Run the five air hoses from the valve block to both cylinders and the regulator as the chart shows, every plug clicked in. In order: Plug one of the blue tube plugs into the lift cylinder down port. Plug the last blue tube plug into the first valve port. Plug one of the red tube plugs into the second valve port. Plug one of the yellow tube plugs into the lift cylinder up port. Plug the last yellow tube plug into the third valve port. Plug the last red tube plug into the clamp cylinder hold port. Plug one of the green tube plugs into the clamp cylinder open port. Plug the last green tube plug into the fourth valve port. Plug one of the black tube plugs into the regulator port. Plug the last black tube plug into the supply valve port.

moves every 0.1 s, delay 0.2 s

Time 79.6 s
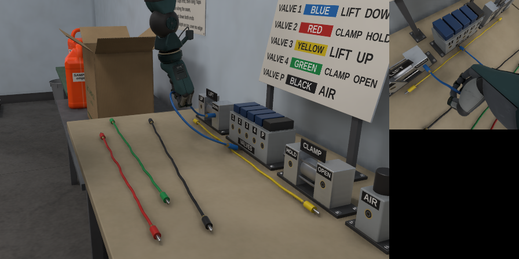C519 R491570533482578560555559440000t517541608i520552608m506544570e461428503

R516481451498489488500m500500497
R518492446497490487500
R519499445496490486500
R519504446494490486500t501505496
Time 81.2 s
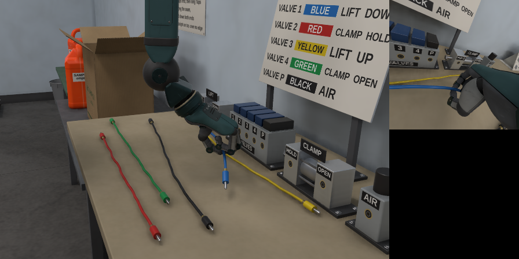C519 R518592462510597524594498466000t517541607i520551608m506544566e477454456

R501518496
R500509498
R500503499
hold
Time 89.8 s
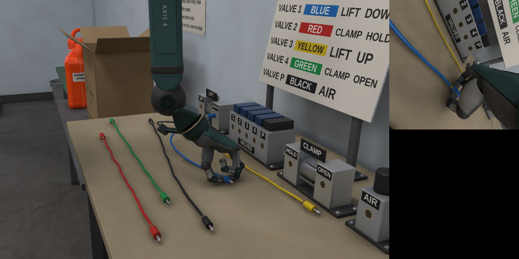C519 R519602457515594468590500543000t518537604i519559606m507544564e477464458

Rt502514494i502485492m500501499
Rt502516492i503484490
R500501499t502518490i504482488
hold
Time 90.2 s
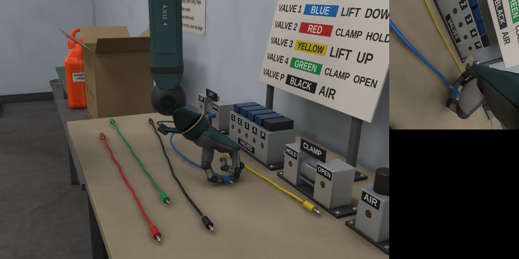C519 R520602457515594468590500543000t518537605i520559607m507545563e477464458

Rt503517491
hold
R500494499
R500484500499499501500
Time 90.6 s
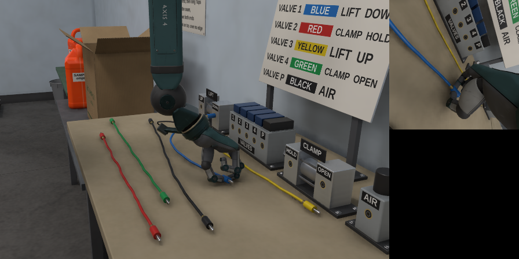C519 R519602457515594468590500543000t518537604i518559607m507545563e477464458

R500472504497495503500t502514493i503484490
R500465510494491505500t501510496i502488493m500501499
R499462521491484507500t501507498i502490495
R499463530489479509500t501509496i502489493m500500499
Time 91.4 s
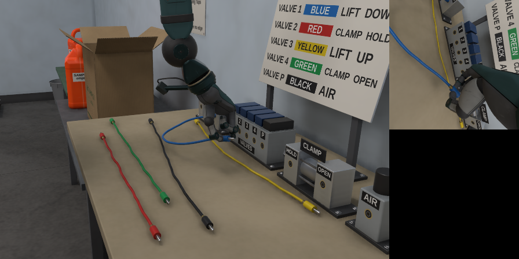C519 R519580472516588455565524572001t518536605i518559607m507545562e476439470

R497498545489471509500
R497500545489471509500
R496502546490471508500
R496503547490471508500
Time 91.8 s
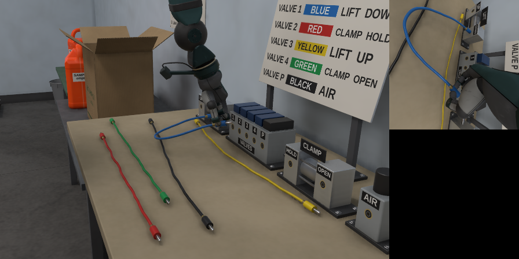C519 R518578490526582450527544586000t518537605i518559607m506545563e473437482

R496507547491472507500
R497512546492473507500
R500519537493479506500
R505524527495484504500
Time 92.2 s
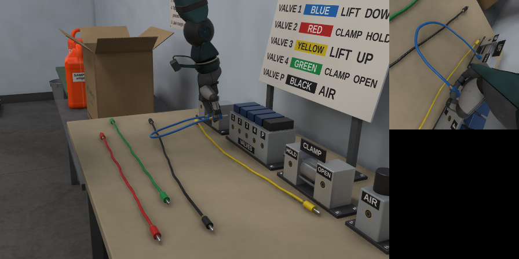C519 R517581508538579452488556582000t518537605i518559607m506545563e469443494

R508524516497491502500
R508519509499496501500
R505511504
R502505502500499500500t502516492
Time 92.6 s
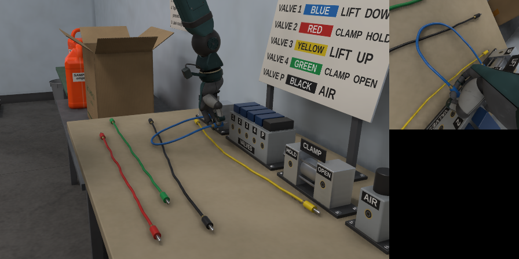C519 R520590516541578454473559576000t518537605i518559607m506545563e467457498

R500501500t501512494i503486490m500500499
Rt501508497i503489493
Rt501506498i502491494
hold
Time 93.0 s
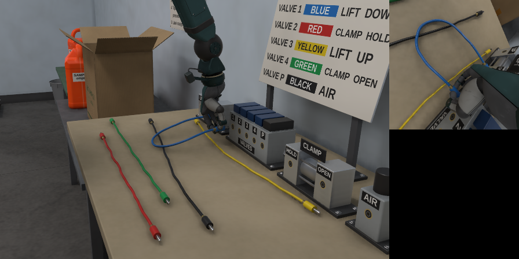C519 R520591517542578454472559576001t518536605i520559607m507545562e467458498

hold
hold
hold
R502499500502504498500
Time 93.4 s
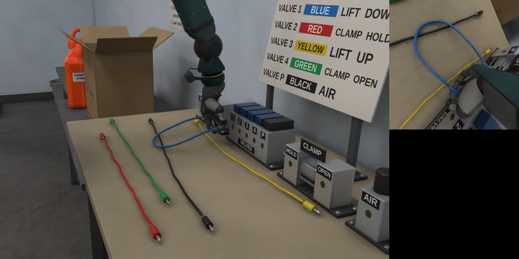C519 R520591517542578454472559576002t518535606i519558607m507545562e467458498

R504499501503507497500
R505499501504509496500
R505499501504508497500
R504499502503505498500
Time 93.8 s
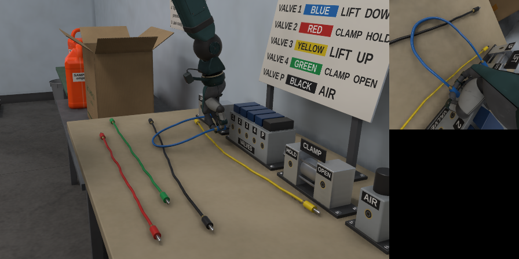C519 R522591517541579454480557580002t518535606i519558606m507545562e468458497

R504500502501502499500
R504500502
R504500501
R505499502t501509496i501491495m500500501
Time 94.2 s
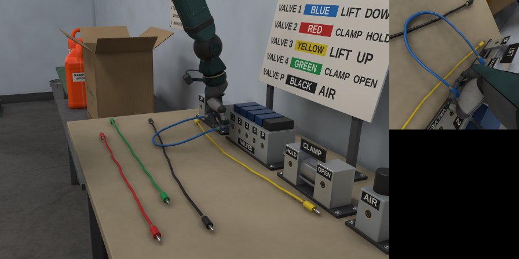C519 R523591518540579453485556582002t519535606i519558606m507545562e468458497

R505499502t500512495i501489494
R505499502t501514493i502488492
Rt500515492i503486491
Rt500517490i503485490
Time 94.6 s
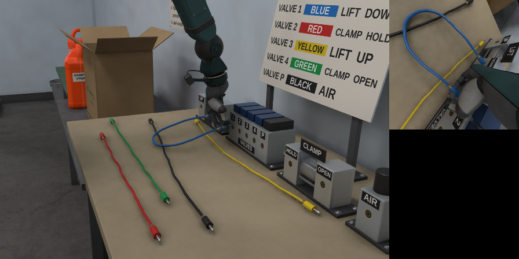C519 R524591518540579453485556582002t520535606i519558606m506545563e468459497

Rt500519489i504483489
hold
hold
R501498500
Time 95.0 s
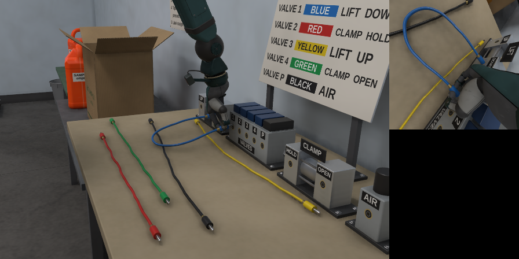C519 R524591518540579453485556582001t520536606i519558606m506545563e468459497

R498498499
R496499498
R494500498t500517491i503484490
R495500498t500512493i503487492m500500499
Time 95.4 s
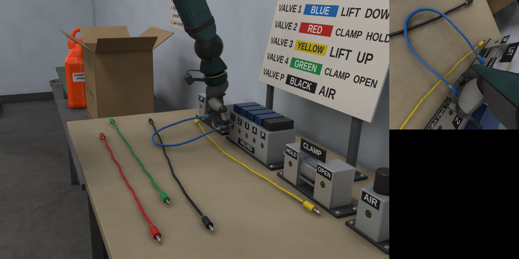C519 R523591517540579454485556582001t519536606i519558606m506545563e468458497

Rt500508496i502491495
Rt500507497i501492496
hold
Rt500508496
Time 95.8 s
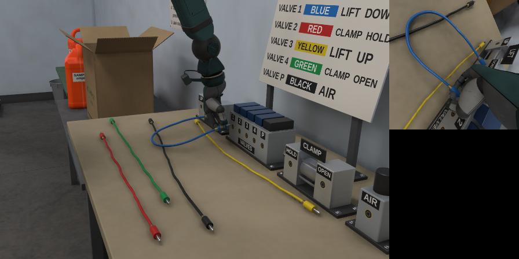C519 R522591517540579454485556582002t518535606i519558606m507545562e468457497

hold
hold
hold
hold
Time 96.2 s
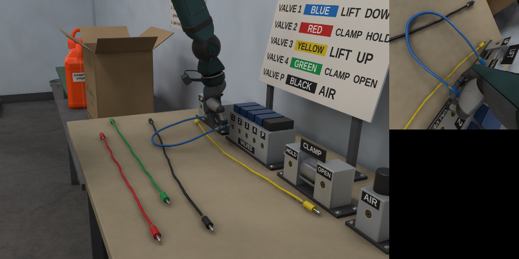C519 R522591517540579454485556582002t518535606i518558607m507545562e468457497

R501499500498500504500
R501498501496499508500
R501497501495499510500
R501497501495498509500
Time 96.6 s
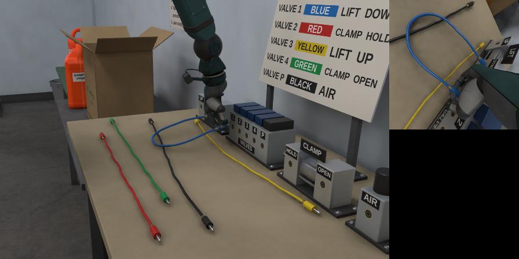C519 R522591517536580451482557580002t518535606i518558607m507545562e468459497

R502498501497499506500
R503500501
R505500501
R504500501
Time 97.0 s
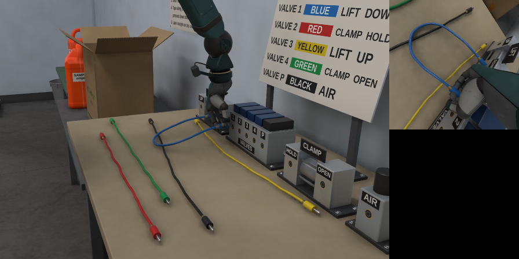C519 R522590517530580448476559577002t518535606i518558607m507545562e467463497

R504499502500500500500
R505499502t501511494i502490494m500500501
Rt501513493i502489493
Rt501515492i503487492
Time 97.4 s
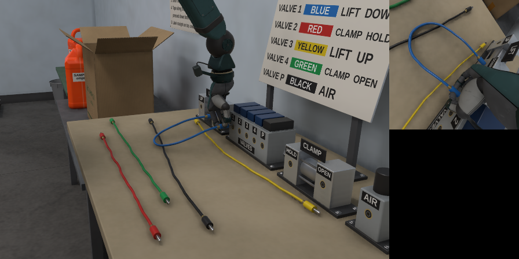C519 R523590518530580448475559577002t518535606i518558606m507545562e467464497

Rt501516491i503485491
Rt501518489i503484489
Rt502519489i504483489
Rt501519489
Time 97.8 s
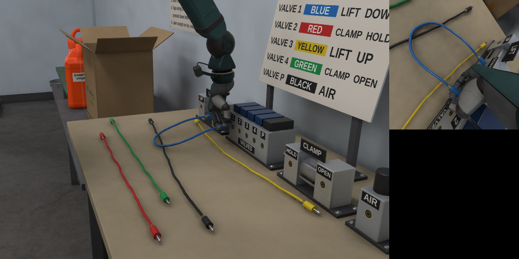C519 R523590518530580448475559577001t519536606i519558606m506545563e467464497

hold
hold
R502498501
R499498500
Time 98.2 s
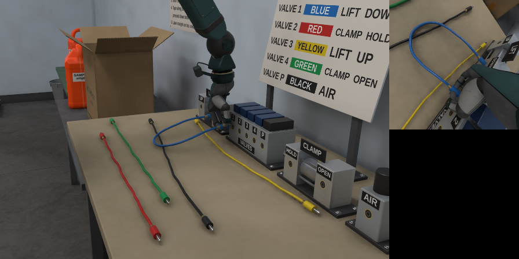C519 R523590518530580448475559577001t519536606i519558606m506545563e467464497

R496499499
R494499498
Rt501515492i503486491
Rt501510495i502489494m500500499
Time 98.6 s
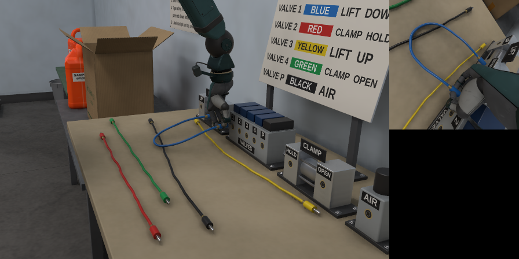C519 R522590517530580448476559577001t518536606i519558606m506545563e467462497

Rt501507497i502492496
R500500500
Rt501508496
hold
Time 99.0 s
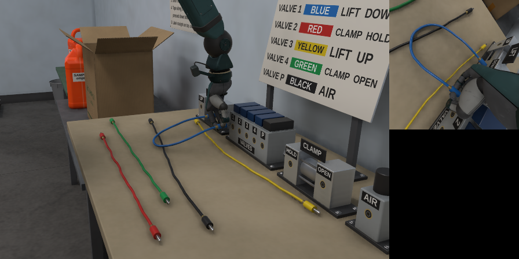C519 R522590517530580448476559577002t518535606i519558607m507545562e467462497

hold
hold
hold
R500502500502502496500
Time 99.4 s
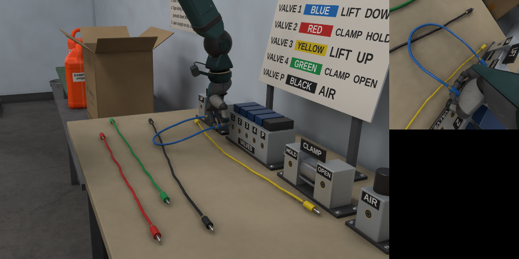C519 R521590517530580448476559577002t518535606i520558607m507545562e467462497

R500504500505505493500
R500506500506506491500
R501505500506506491500
R502503500504504494500
